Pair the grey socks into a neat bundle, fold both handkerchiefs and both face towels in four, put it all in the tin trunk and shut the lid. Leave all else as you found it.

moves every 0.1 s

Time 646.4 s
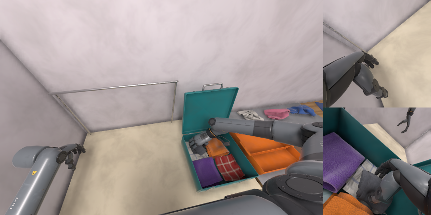C545 R563680333500600500402500482059t517507623i527582625m506582624r484582621e615569287 L389653304504598480518479404080t517502623i528406625m506405624r483406621e406612204 E490545

Rt499503501
Rt500505500i500498500m500499500r500496500
Rt500508500i500496500m500498500r500495500
Rt500511499i500494500m500497500
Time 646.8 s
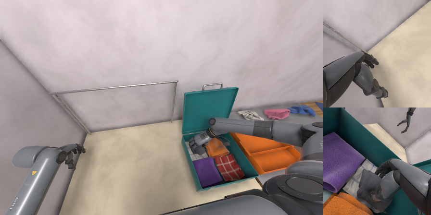C545 R563680333500600501402500482053t517512624i527580625m506581624r485579621e614569287 L389653304504598480518479404080t517502623i528406625m506405624r483406621e406612204 E490545

Rm500497500r500496500
Rt500504500i500496500m500496500r500495500
Rm500496500r501494500
hold
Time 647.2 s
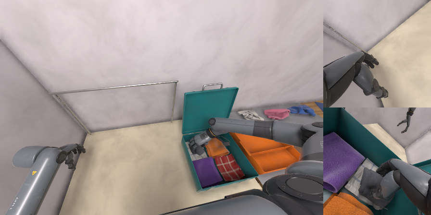C545 R563680333500600501402500482041t517518623i526575625m506577624r485573621e614569287 L389653304504598480518479404080t517502623i528406625m506405624r483406621e406612204 E490545

Ri500498500m500497500r500496500
hold
Rr500498500
Rm500499500r500498500
Ri500499500
Rm500499500
hold
Rm500499500r500499500
Ri500499500
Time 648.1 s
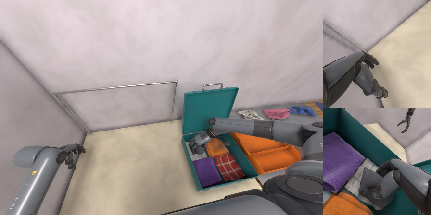C545 R563680333500600500402500482038t517518624i526573625m506573624r486568621e615569287 L389653304504598480518479404080t517502623i528406625m506405624r483406621e406612204 E490545

hold
R500501499
R500502500m500499500
R501502500
R502501500t500501500r500499500
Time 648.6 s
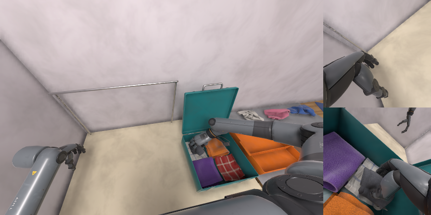C545 R564681333500600500402500482038t517518624i526572625m506572624r486567621e614569287 L389653304504598480518479404080t517502623i528406625m506405624r483406621e407612204 E490545

R503500500
R504500501
R505500501i500499500
R504500501t500501500
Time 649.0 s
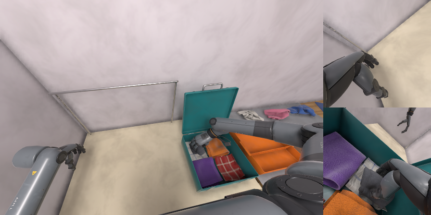C545 R565681333500600500402500482037t517518624i526572625m506572624r486567621e615569286 L389653304504598480518479404080t517502623i528406625m506405624r483406621e407612204 E490545

R504500501
R504500501t500502500
Rm500499500
Rr500499500
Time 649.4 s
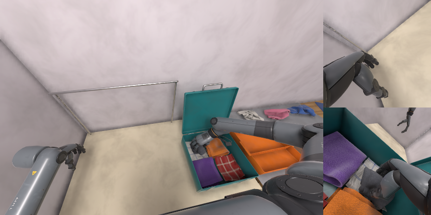C545 R566681334500600500402500482036t517520624i526572625m506572625r486567621e615569286 L389653304504598480518479404080t517502623i528406625m506405624r483406621e407612204 E490545

Ri500499500
hold
Rm500499500
R500497500r500499499
R499493500
R499493500t500499500i500501500m500501500r500502500
R498496500t500501500r500504500
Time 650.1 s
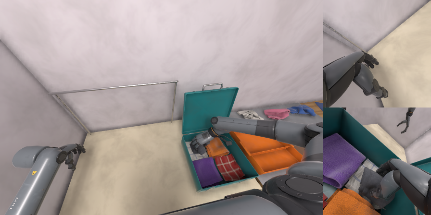C545 R566679334500600501402500482036t517519624i526572625m506571625r486566621e615567286 L389653304504598480518479404080t517502623i528406625m506405624r483406621e406612204 E490545

R498498500t500496500i501507500m500507500r499511500
R498498500t500501500i500502500m500502500r499506500
Rt500495500i501505500m500506500r499509500
R499498499t500499500i500500499m500501500r500502500
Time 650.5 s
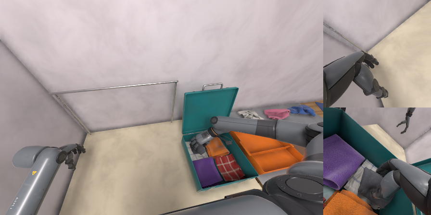C545 R565678334500600500402500482043t517517624i526576625m506576625r485576621e615567286 L389653304504598480518479404080t517502623i528406625m506405624r483406621e406612204 E490545

R499498499t500494500i501506500m500506500r499507500
R498498500t500499500i500501500m500501500r500501500
R498498500t500495500i501506500m500505500r499506500
R498497500t500499500i500501500m500501500r500501500
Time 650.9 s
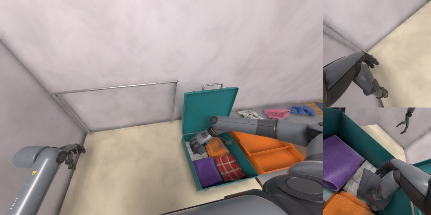C545 R565677334500600500402500482051t517513624i527580625m506581625r484581621e616566286 L389653304504598480518479404080t517502623i528406625m506405624r483406621e406612204 E490545

R499492499t500494500i501506500m500506500r499506500
R499484499t500499500i500501500m500501500r500501500
R499479499t500494500i501506500m500506500r499506500
R500478498t500498500i500502500m500502500r500502500
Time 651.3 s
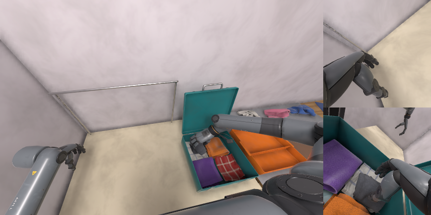C545 R564672333500600501402500482058t517509624i527584625m506584625r484584621e617562284 L389653304504598480518479404080t517502623i528406625m506405624r483406621e406612204 E490545

R500479498t500495500i500505500m500505500r500505500
R499480499
R499486500
hold
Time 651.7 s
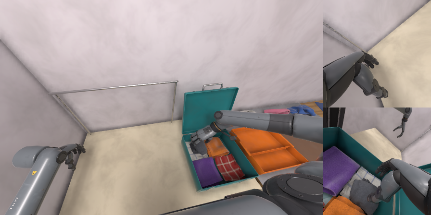C545 R564663333500600501402500482068t517505624i527589625m506589625r484589621e619557282 L389653304504598480518479404080t517502623i528406625m506405624r483406621e406612204 E490545

hold
hold
hold
hold
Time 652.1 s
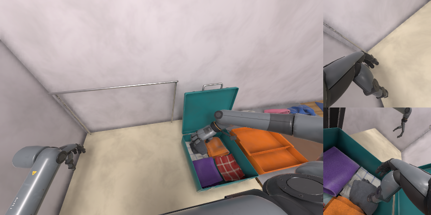C545 R564663333500600501402500482069t517504624i527589625m506590625r484590621e619557282 L389653304504598480518479404080t517502623i528406625m506405624r483406621e406612204 E490545

hold
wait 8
R500481501500502500500i500498500m500498500r500498500
R501462502500503500500t500502500m500499500r500495500e504473491
R502453502500503500500t501512500i499493500m500496499
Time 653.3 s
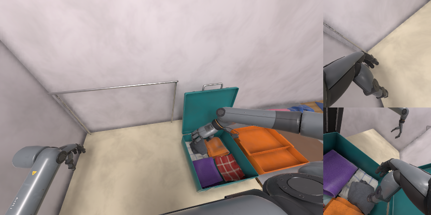C545 R564655333500600501401500484068t517504624i527588625m506589625r484588621e620551280 L389653304504598480518479404080t517502623i528406625m506405624r483406621e406612203 E490545

R501455501500503500500t500503500i500496500m500496500
R501455501500504500500t500502500i500496500m500495500r500497500
R501455502499504500500t500502499i500497500m500499500r500495500
R502456502499503500500t500514499i499492500m500497500
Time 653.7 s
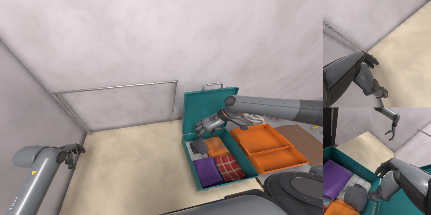C545 R565638334500600501401500489058t517510624i527583625m506584625r484584621e622540273 L389653304504598480518479404080t517502623i528406625m506405624r483406621e406612204 E490545

R501459503500503500500t500502500i500497500m500496500
R500474501t500504500i500496500m500497500
Rt500496500i500502500m500498500
R500500500
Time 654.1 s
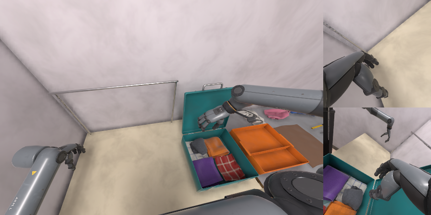C545 R565624335500600501400500492047t517516624i526578625m506581625r484580621e622534269 L389653304504598480518479404080t517502623i528406625m506405624r483406621e407612204 E490545

R501501501
hold
hold
B497500500
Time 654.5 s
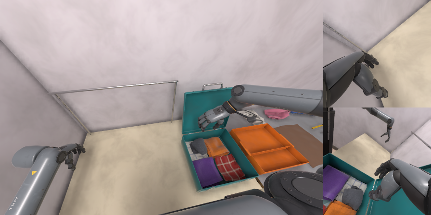C545 R565624335500600501400500492050t517514624i527580625m506580625r484580621e621534269 L389653304504598480518479404080t517502623i528406625m506405624r483406621e406612204 E490545

B489500500
B477500500
B465500500
B454500500
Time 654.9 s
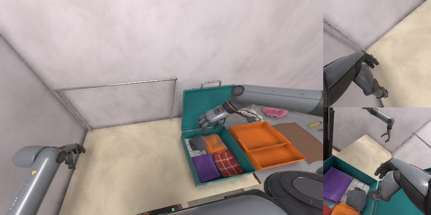C546 R565624334500600500400500492050t517514624i527580625m506580625r484580621e622534267 L389653304504598479518479404080t517502623i528406625m506405624r483406621e407612202 E490545

B446500500
B440500499
B436500499
B435500499
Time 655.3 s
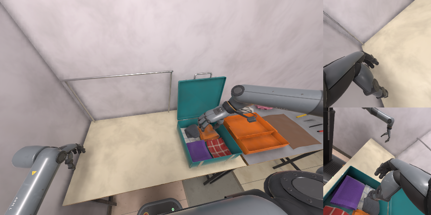C545 R565624335500600501400500492050t517514624i527580625m506580625r484580621e622535269 L389653304504598480518479404080t517502623i528406625m506405624r483406621e406612203 E490545

B436500500
B438500501
B445500500
B453500500
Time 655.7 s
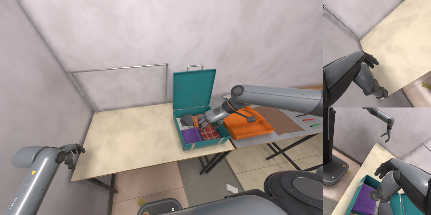C545 R564624335500600501400500492050t517514624i527580625m506580625r484580621e620535270 L388652305504598480518480404080t517502623i528406625m506405624r483406621e405612204 E490545

B463500500
B474500500
B486500500
hold
